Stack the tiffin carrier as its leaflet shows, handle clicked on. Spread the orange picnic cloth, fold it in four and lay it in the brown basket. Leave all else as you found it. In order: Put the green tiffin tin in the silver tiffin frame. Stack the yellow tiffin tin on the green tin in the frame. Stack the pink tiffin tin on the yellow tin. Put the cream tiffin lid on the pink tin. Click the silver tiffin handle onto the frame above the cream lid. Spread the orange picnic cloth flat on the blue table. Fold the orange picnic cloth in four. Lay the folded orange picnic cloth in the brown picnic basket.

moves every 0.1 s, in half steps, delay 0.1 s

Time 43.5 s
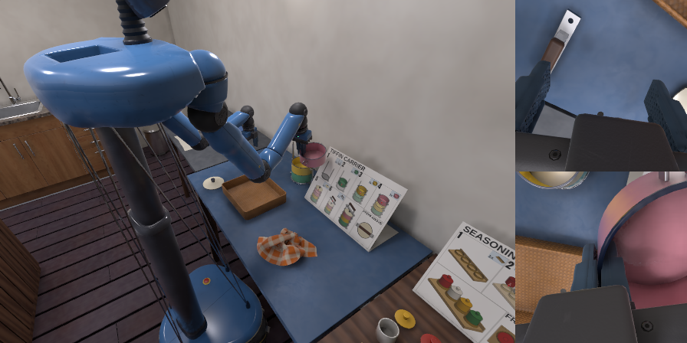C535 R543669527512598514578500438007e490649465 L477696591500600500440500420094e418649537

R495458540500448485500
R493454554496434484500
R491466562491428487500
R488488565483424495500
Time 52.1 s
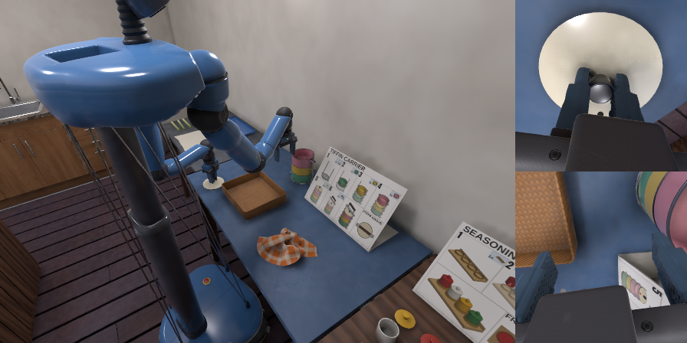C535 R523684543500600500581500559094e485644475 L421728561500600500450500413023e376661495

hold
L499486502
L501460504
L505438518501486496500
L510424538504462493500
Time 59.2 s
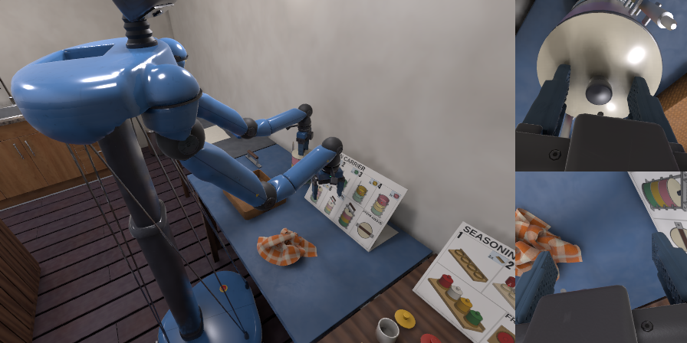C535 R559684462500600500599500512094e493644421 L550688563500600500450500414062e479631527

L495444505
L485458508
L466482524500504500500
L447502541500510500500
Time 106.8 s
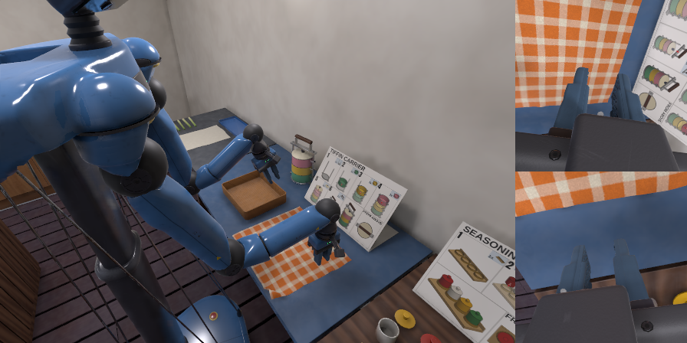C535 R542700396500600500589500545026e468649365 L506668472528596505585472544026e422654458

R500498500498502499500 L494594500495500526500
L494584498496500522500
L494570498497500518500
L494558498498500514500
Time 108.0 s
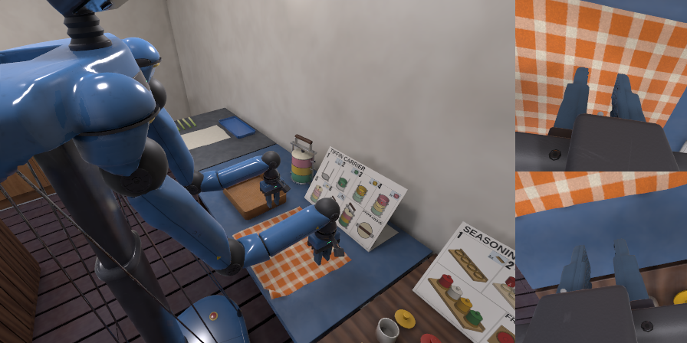C535 R542701396500600499589500545026e468649365 L503701471500600501589499545026e425654458

R483584524502500501500 L483584524
R485584525 L483584524498500499500
R488572520 L486574519
R492560512 L492560512
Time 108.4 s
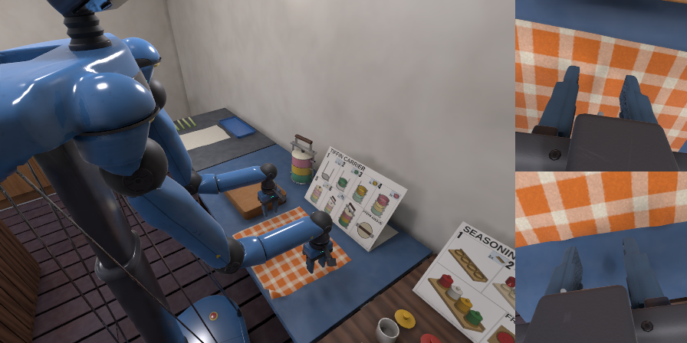C535 R538719401499600500589501545042e467649366 L500719477500600499589501545042e422654459

R494552507 L496550505
R496546501 L498546501
R500538500 L498538499
R500528500 L498528499
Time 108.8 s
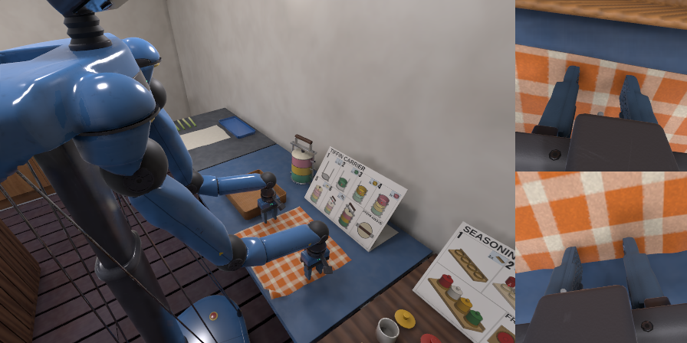C535 R537731402500600500589500545042e469648368 L499731478500600499589500545042e423654459

R500514500 L500514500
hold
hold
hold
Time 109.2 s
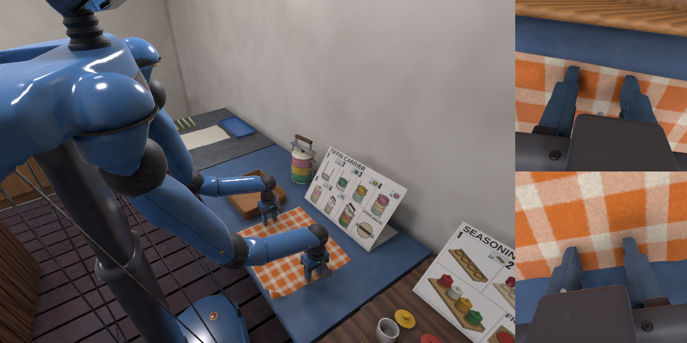C535 R537733403500600500589500545042e470648368 L499733478500600500589500545042e424654459

hold
R500504500
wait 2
R501506498500500500490 L501504498499502502490
R501506498500500500490 L501504498499502502490
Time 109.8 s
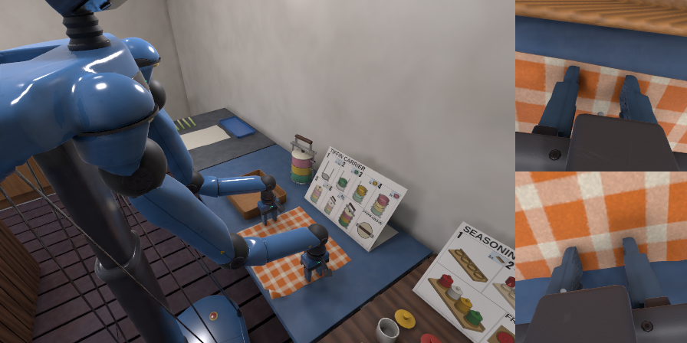C535 R537733403500600500589500545042e470648368 L499733478500600500589500545042e424654459

R501506498500500500490 L501504498500500500490
hold
R501506498500500500490
R501506498500500500490 L500506500500500500490
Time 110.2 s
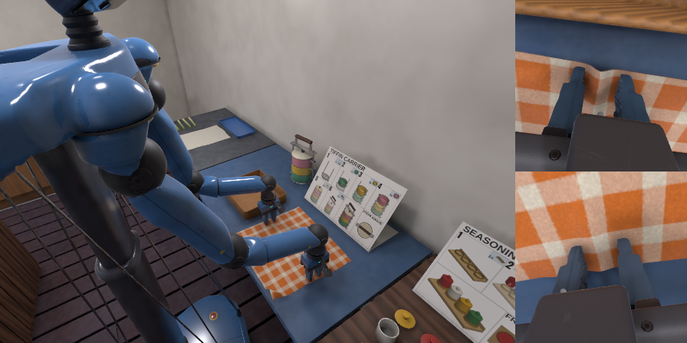C535 R537733402500600500589500545032e470648368 L499733478500600500589500545032e424654459

R501506498500500500490 L500506500500500500490
L500504500499500502490
hold
R500506500500500500490 L500506500500500500490
R500506500500500500490 L500506500500500500490
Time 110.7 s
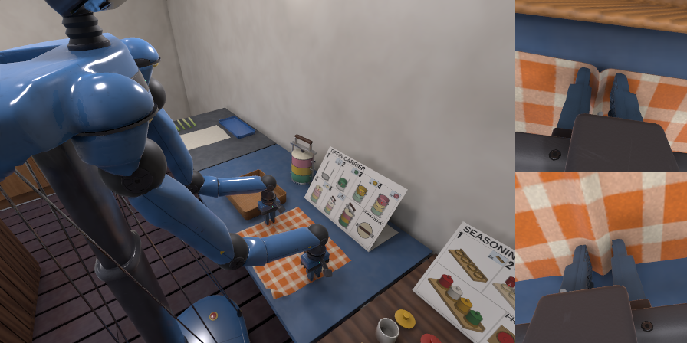C535 R537733402500600500589500545023e470648368 L499733478500600500589500545022e424654459

R500506500500500500490 L500504500500500500490
R500506500500500500490
R500506500500500500494 L500506500499500502494
R500506500500500500495 L500506500499500502494
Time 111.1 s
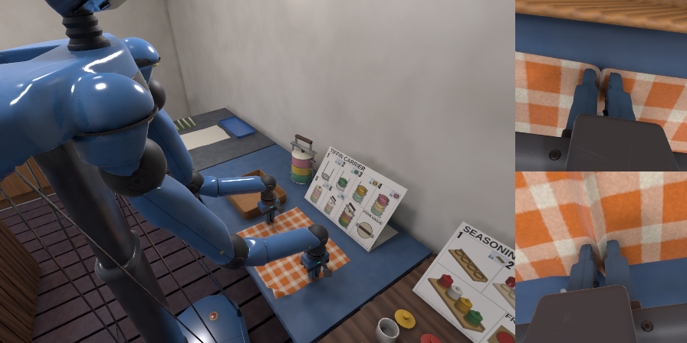C535 R537733402500600500589500545009e470648368 L499733478500600500589500545012e424654459

L500504500500500500494
hold
hold
R498484499 L500482500500500500495
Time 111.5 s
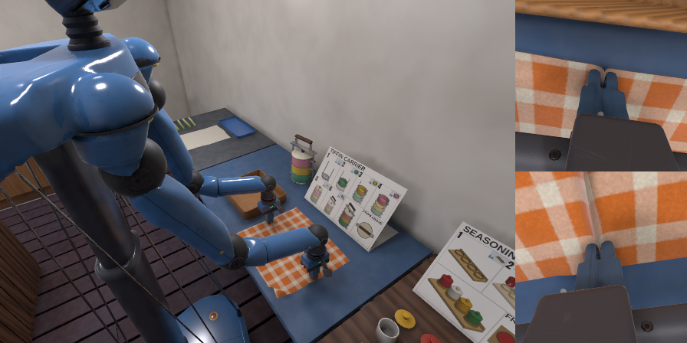C535 R538733402501600500589499545003e470648368 L499733477500600500589500545003e424654459

R498456499 L501456502
R501426502 L501428502
R499406502 L499408502
R499398502 L501400502
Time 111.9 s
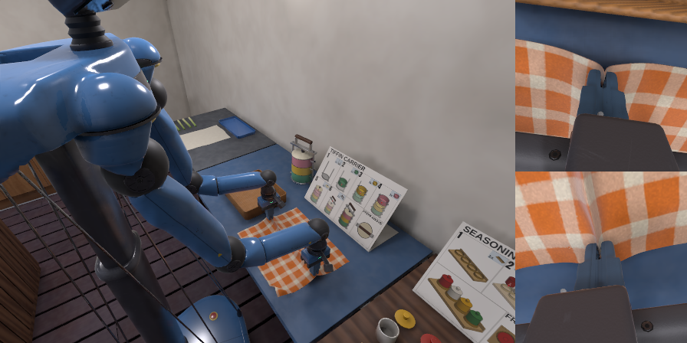C535 R538721403501600500589499545003e466650366 L499721478500600500590500545002e421654459

R503398503 L505400504
R512402503500500500500 L515402506
R519404505501502498500 L528404510500502500500
R529408508501504496500 L542408514501504496500
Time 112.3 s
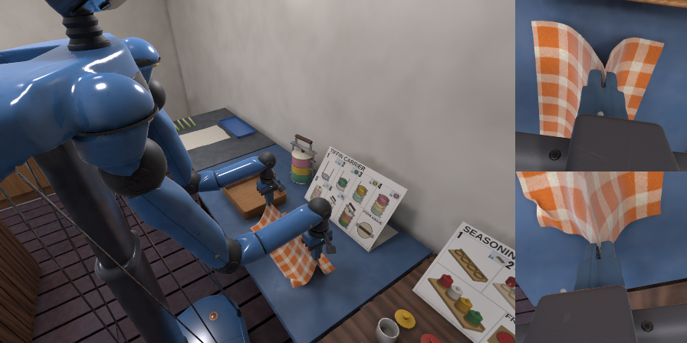C535 R538702403501600501589499545003e467649367 L501702479501600500590499544002e423654459

R535416508502506494500 L551416517504506495500
R543430510504508493500 L563430520504508493500
R552446513505510491500 L577446522505508491500
R560470515505510489500 L586472527505510489500
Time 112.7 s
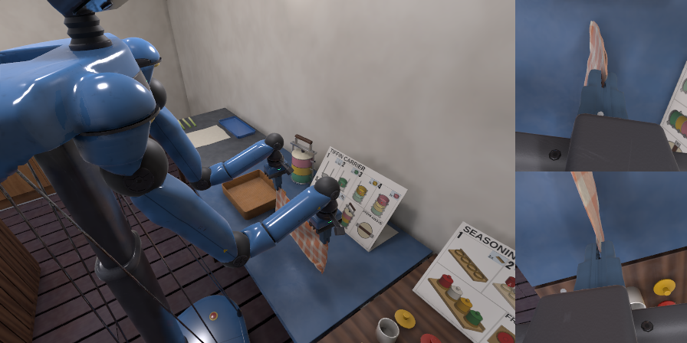C535 R546683405506600503591493541003e474646369 L512683482505600502591494540002e436651462

R563492518506510487500 L594492529506512487500
R565502519504512487500 L598502530504512485500
R563504518504512487500 L596506529505512483500
R556506516506510487500 L584506526504510485500
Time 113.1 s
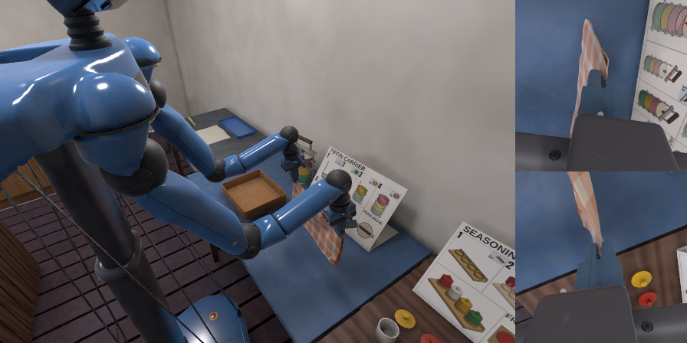C535 R560680408515599505593484533003e481642372 L533680488514599505593485532002e450645466

R546506513505508489500 L569506522506508487500
R535504510503506490500 L552506515505506491500
R523502507502504492500 L535504508502504492500
R512500503 L517502505
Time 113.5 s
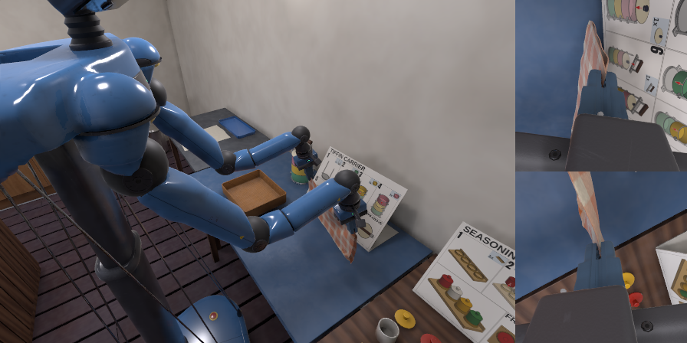C535 R571681411523597506593476526003e486638374 L549682492523597507594476526002e459639469

hold
hold
hold
hold
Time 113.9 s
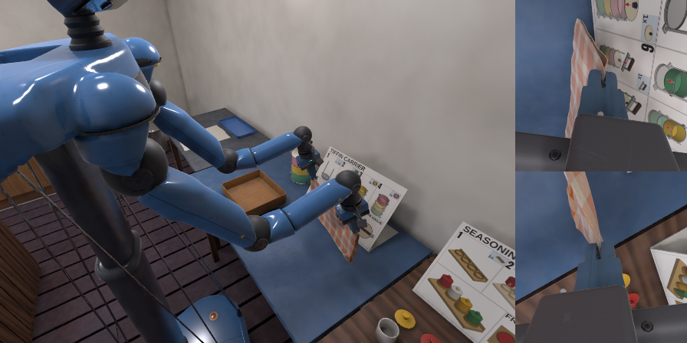C535 R573681412525597507593474526003e486638374 L551682493525597507593474525002e460638469

hold
hold
R485514496501500498500 L485514496501502498500
R467530491501502496500 L465528490501502496500
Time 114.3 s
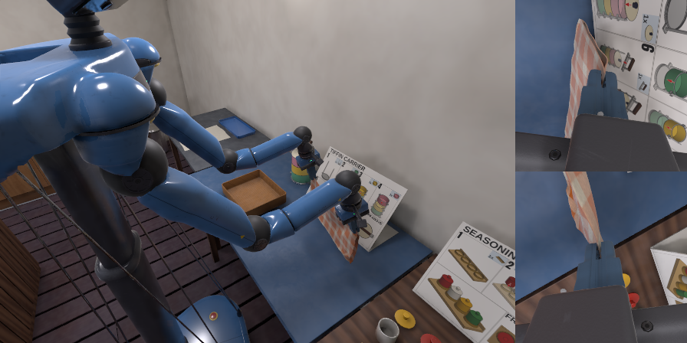C535 R573681412525597507593474526003e486638374 L551682493525597507593474525002e460638469

R448540485502502494500 L446538485502500494500
R435542479502500492500 L435540481502500492500
R426540477502500492500 L425540479502500492500
R425538479502500492500 L423538478502500492500
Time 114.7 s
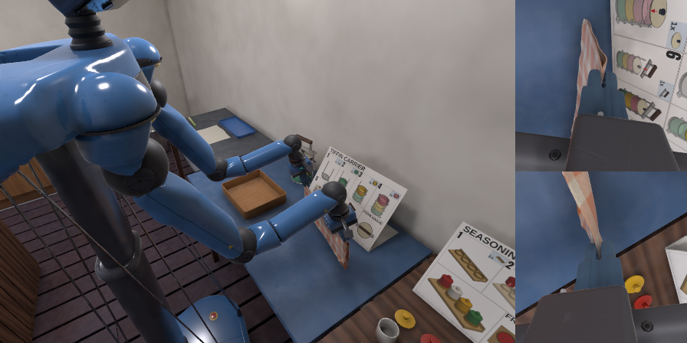C535 R560691408530595508592469525003e469648368 L538691490529595508592470524002e442649464

R427540479502500494500 L427540479502500494500
R431544480502500494500 L431544480502500494500
R435550481502500494500 L435550481502500494500
R437556482502500494500 L437554482502500494500
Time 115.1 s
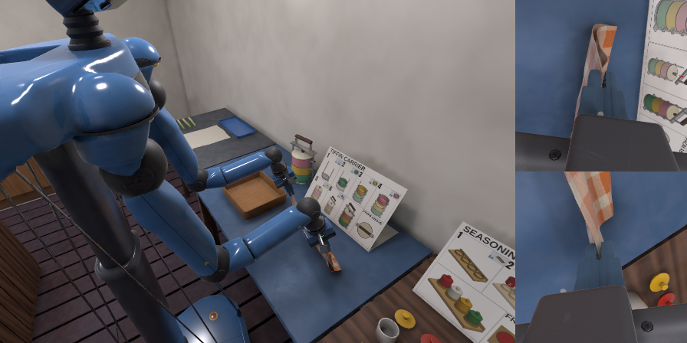C535 R546699404534594509590465524003e456653362 L524699486534594509591465524002e427653460

R437558482502500492500 L438556482502500492500
R437556482502500492500 L437558482503500490500
R437556480503500490500 L437554482503500490500
R437554480503500488500 L437554482503500490500
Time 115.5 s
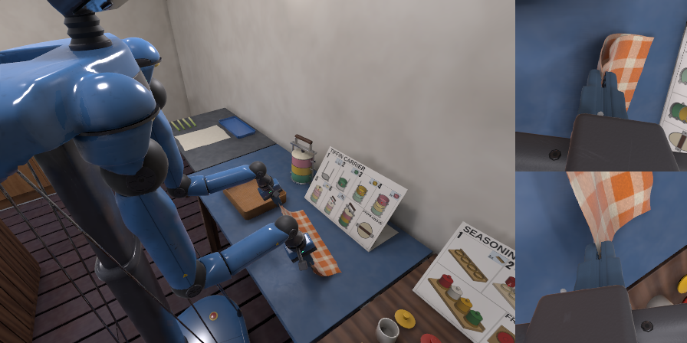C535 R530713400540591510588459524003e437655351 L508713482540591510588459523002e405655455

R435554481503500488500 L435554481503500488500
R437552482505500491500 L435552481503500488500
R440548483504500493500 L440546483503500490500
R448540485502500494500 L448540485
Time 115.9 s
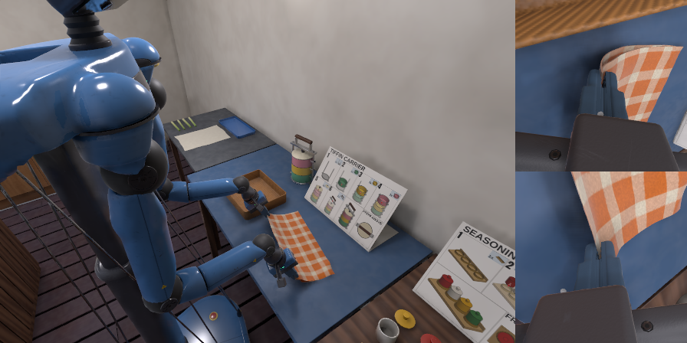C535 R517724397546588512585452523003e427654344 L495724478546588512585452523002e393654451

R460530488 L460530488
R473520492 L471520492
R487510496 L487510496
hold
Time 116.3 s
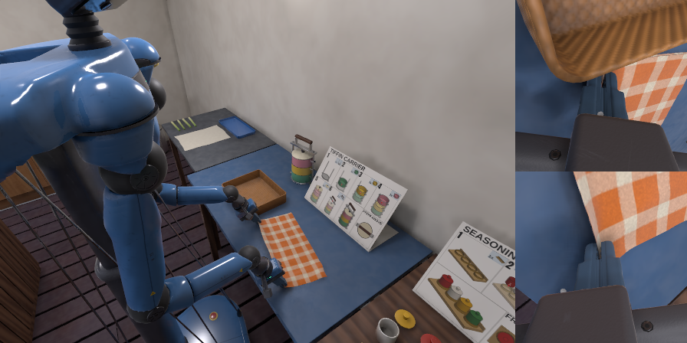C535 R508731394549586513584450522003e422653338 L486730476548587513584450522002e385652449

R500500500
hold
R500500500500500500523 L500500500501500498524
hold
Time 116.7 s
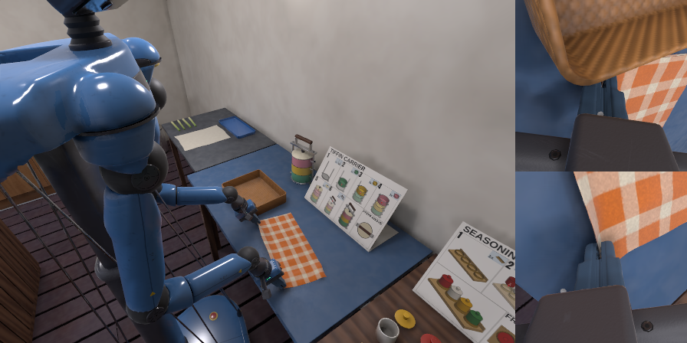C535 R508731394548587513584450522003e421653338 L485731476548587513584451522002e385652449

hold
hold
hold
hold
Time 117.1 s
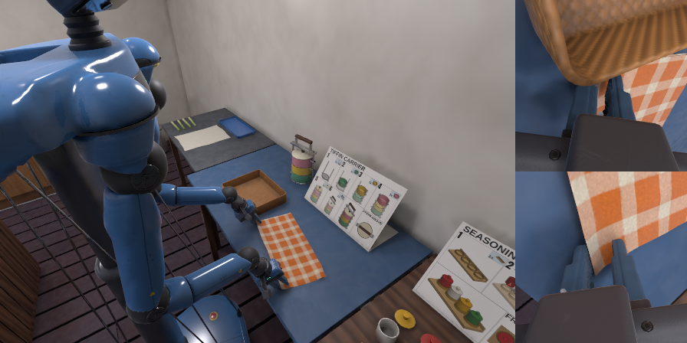C535 R508731394549586513583449522025e422653338 L485731476549587513584450522019e384652449

R494498498 L494498498
R487482496 L485480496
R481460495 L479458492
R485442494 L484440491
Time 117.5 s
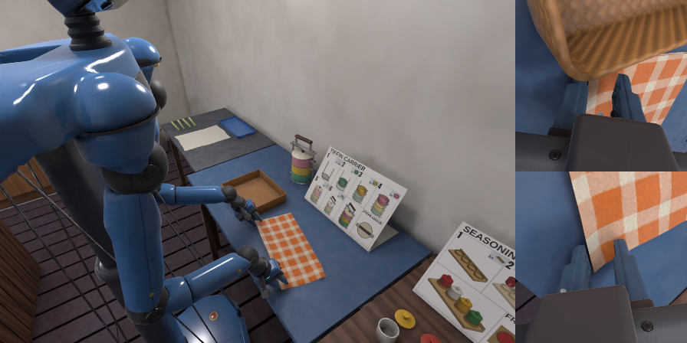C535 R506728394548587513584450522026e419652336 L484727475548587513584450522026e381651448

R497436497499498502500 L493434488501504502500
R518446503496486507500 L502446471507526506500
R541462510494470515500 L507464452511550512500
R566472515490456522500 L510476436515562515500
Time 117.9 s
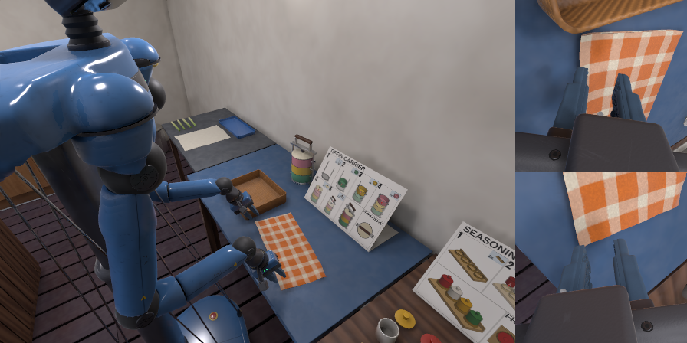C535 R506716393546588514584452527026e418652336 L482716471548587511586451514026e377650449

R585476516488444528500 L513480427515568515500
R591476516487438532500 L512482422516572515500
R592474514484436533500 L510482422516574517500
R590472511485436531500 L508482419516576517500
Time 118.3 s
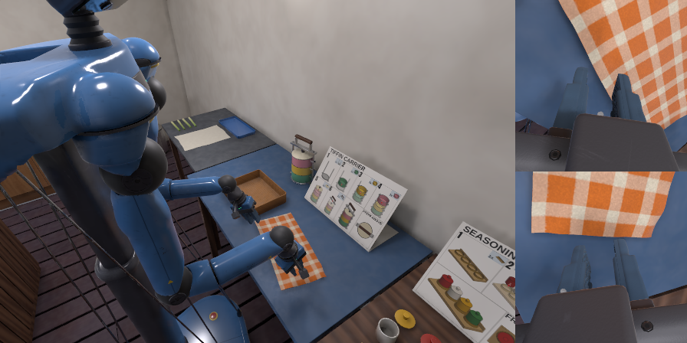C535 R526710397515597520570475567026e448655356 L484710454539592498583464457026e382652457

R585472508487440530500 L506482421516576517500
R575474507488448526500 L506482421516574517500
R563478505490456522500 L507480423516574517500
R546482505491466516500 L505480424516576517500
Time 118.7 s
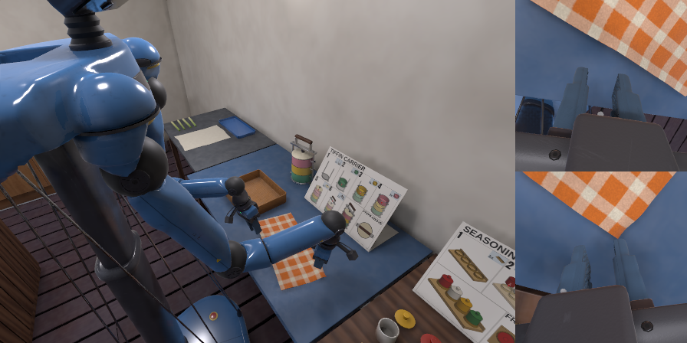C535 R544705398487598511538495592026e479644366 L485706436524597493548482414026e395654459

R532486503495478511500 L505480424516574517500
R516494501496488505500 L506482429514568516500
L505484437513562514500
L505486452509550511500
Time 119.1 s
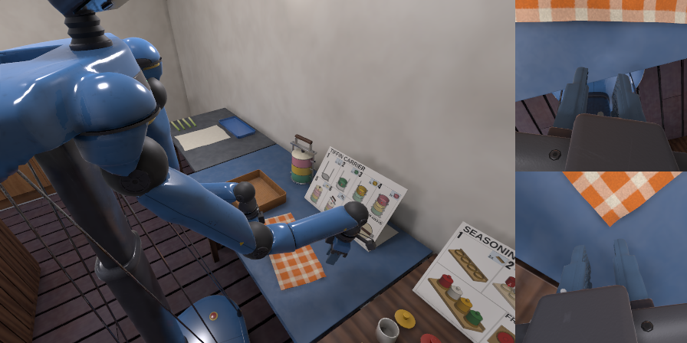C535 R550702399478597505524500597026e488639369 L486702422511599495504495400026e406655456

L504488466508536509500
L501494482505518505500
L500498494
hold
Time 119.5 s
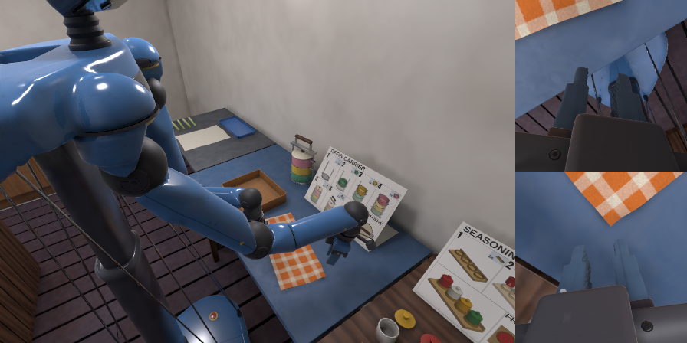C535 R550702398478597505524500597026e487639369 L486700414504600500476501403026e415655452

hold
hold
B501497507
B502492519
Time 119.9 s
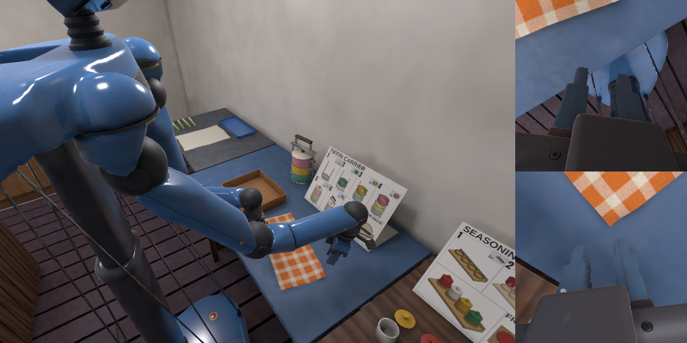C535 R550702399478597505524500597026e488639369 L486700414503600500476500403026e415655452

B504487533
B506482546
R502500499 B508478557
L502500499500502500500 B510475564
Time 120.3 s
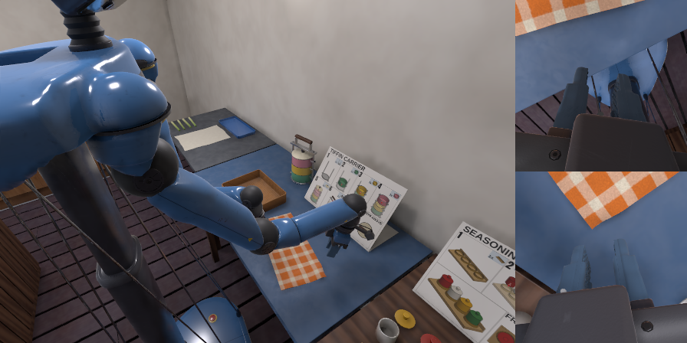C535 R552702408478597503515500599026e493639373 L487700418504600500485500401026e413655448

B511473569
B510473571
B510474568
B509476564
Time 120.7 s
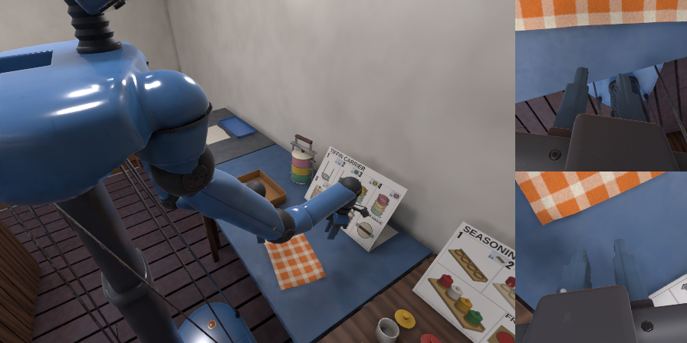C535 R555702429477597498494500600026e504639382 L490700425503600501505500400026e410655439

B508479556
B506483545
B504488532
B502493518
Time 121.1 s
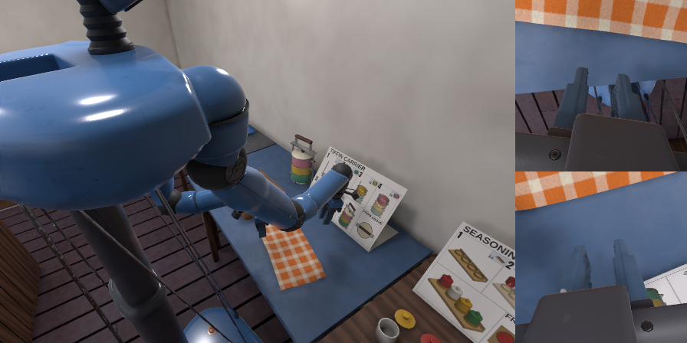C535 R553703448478597494476500597026e512639393 L490700432503600501524500403026e409655431

hold
hold
hold
hold
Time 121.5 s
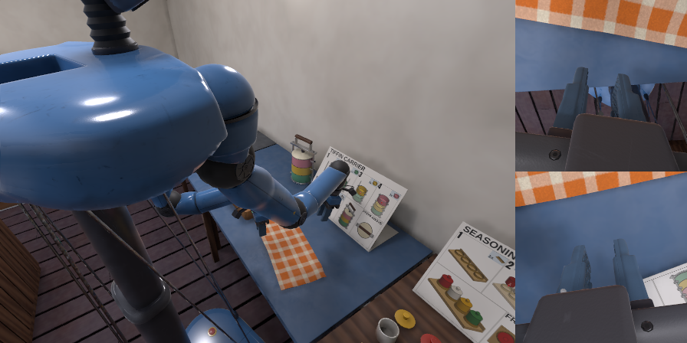C535 R553702450478597494474500596026e513639394 L490700432503600501526500403026e409655430

hold
hold
R476530497500500500518 L510534507500500500518
R452558495 L521568514
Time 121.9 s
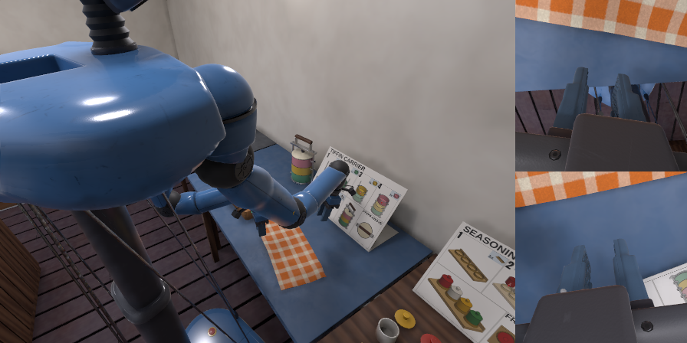C535 R553703450479597494474500597026e512639393 L490701433503600501526500403026e410655430

R440572491 L526582520
R441572494 L526582520
R452566493 L521574514
R466556495502500501500 L514560510
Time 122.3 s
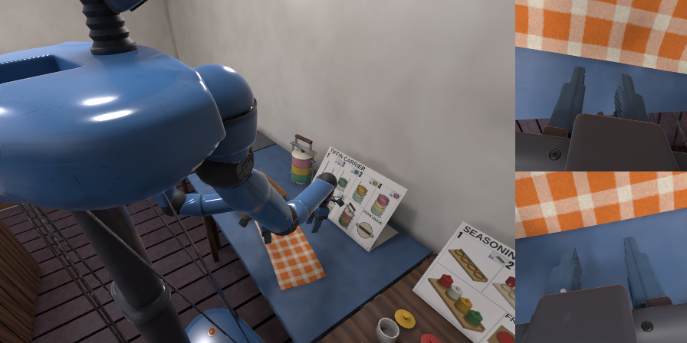C535 R541717449478597493474501596044e506643391 L495717436503600501526500403039e414655431

R478550496 L509552507
R485544496 L505546504
R488536497 L502538501
R492528498 L500528500
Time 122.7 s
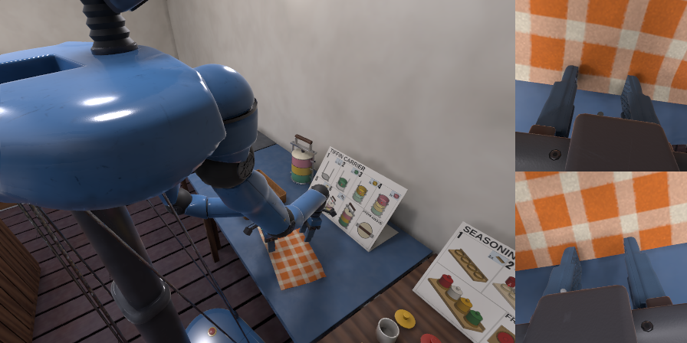C535 R535729448478597494474500596044e504644391 L498729438503600501526500403044e418654431

R496516499 L500514500
L500504500
hold
R500504500
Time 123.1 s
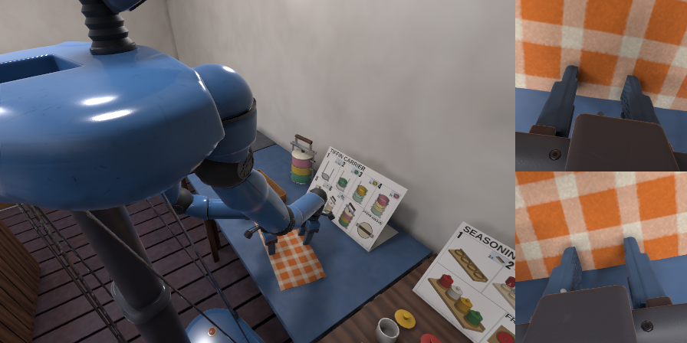C535 R534732447478597494474500596044e505643391 L498733438504600501526500403044e419654431

hold
R500504500500500500490 L498504499500500500490
R500504500500500500490 L498504499500500500490
R502506501500500500490 L498504499500500500490
L498506499500500500490
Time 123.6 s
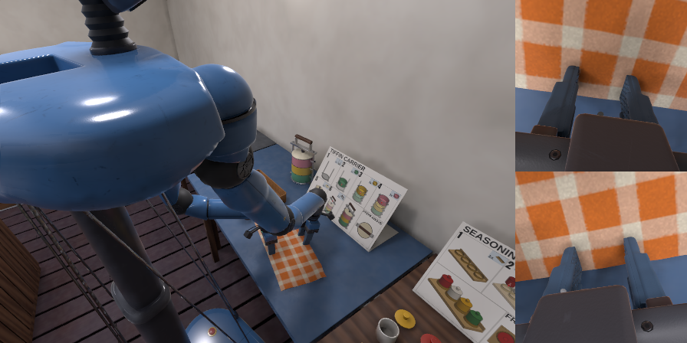C535 R534732448479598494474500596044e505643392 L498733437504600501526500403035e418654431

R502506499499500502490 L498506499499500502490
R501506498499500502490 L498504501499500502490
R501506498500500500490 L498504501500500500490
R501506498500500500490 L498506499500500500490
